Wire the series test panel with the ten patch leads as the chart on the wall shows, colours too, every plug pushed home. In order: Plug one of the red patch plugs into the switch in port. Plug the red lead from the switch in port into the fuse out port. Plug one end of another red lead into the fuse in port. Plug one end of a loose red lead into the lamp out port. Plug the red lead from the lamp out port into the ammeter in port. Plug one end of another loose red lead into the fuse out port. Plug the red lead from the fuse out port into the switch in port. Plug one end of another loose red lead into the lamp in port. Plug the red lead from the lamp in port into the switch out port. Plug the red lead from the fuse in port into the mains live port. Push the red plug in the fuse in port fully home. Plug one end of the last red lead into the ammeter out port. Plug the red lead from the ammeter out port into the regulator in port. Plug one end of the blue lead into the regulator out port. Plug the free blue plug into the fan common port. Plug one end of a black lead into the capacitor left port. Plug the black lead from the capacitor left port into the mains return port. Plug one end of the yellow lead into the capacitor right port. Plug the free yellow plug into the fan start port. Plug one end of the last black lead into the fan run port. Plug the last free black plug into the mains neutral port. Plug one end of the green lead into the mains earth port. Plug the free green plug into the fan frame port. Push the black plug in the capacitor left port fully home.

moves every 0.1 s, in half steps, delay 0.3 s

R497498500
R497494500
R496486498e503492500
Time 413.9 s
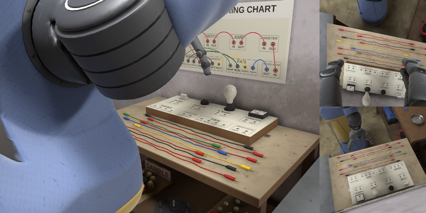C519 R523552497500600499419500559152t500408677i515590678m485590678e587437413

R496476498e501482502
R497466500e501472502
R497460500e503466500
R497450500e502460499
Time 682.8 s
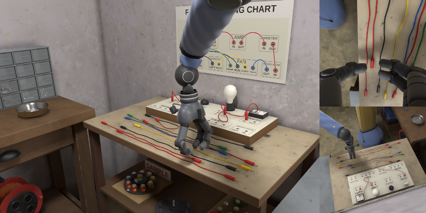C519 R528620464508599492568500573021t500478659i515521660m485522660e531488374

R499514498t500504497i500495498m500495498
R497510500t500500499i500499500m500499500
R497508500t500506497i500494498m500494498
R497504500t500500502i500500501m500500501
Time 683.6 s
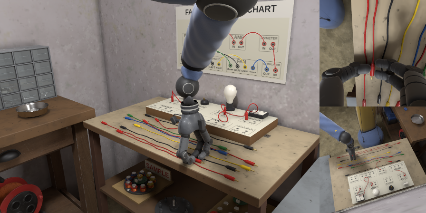C519 R529627464509599493568499573009t500484657i515515659m485515659e530491375

R496500498t500500501i500501501m500500501
Rt500507497i500495498m500494497
Rt500513493i500490495m500489494
Rt500514492i500488495m500487494
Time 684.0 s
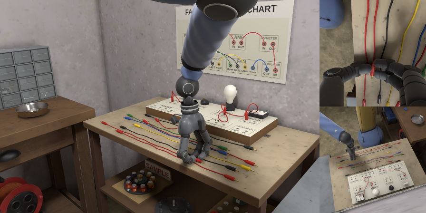C519 R529627464509599493568499573004t500486657i515512658m485514659e530492374

Rt500514492
Rt500515491i500488494m500486493
hold
hold
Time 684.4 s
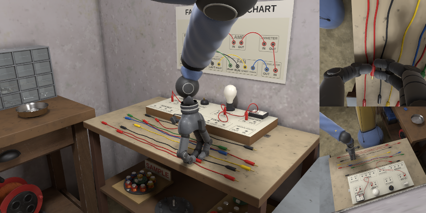C519 R529627464509599493568499573003t500487657i515511659m485514660e530491374

R497496500
R497488500
R496476498
R497464503500500503500t500513493i500490495m500488494e505482496
R500448518503502513500t500511494i500491496m500489495e506476498
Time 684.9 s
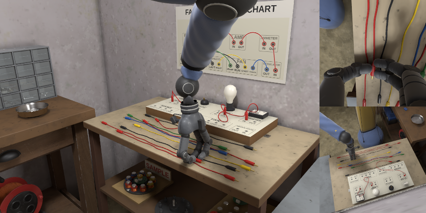C519 R529626464508599493568500573003t500487657i515511659m485514660e531491374

R502438537506504523500t500512493i500490495m500488494e506476500
R503444560513504534500t500514492i500489494m500486493
R503454578519504544500t500515490i500487493m500485492
R504464586526506546500t500516489i500487492
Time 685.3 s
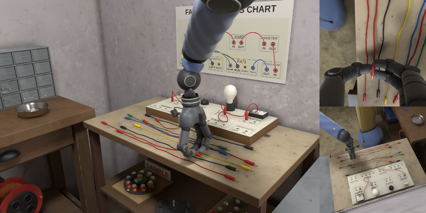C519 R529618467502600495569503572003t500487658i515511660m485514660e532486373

R502468590530508545500i500486492m500484491
R498472591535508541500
R493476595539512538500
R492480596541516533500
